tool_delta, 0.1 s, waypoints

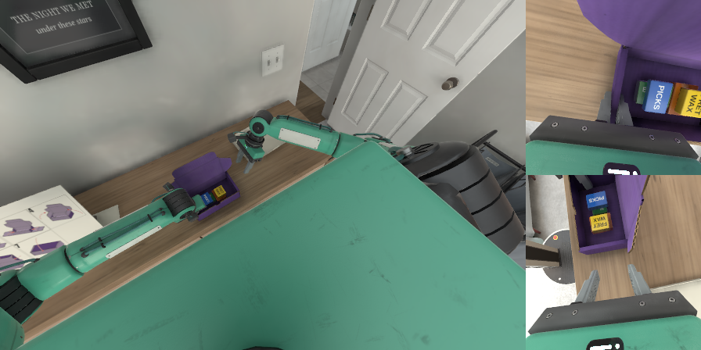R -82 666 416, -38 89 -25, -55 0 83, 52. L -275 743 244, -13 97 20, 83 0 55, 9. Base. Camera 767, 0 87 49, 100 0 0

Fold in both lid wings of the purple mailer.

R494561491500497500494 L499500504500498500491 B500500500
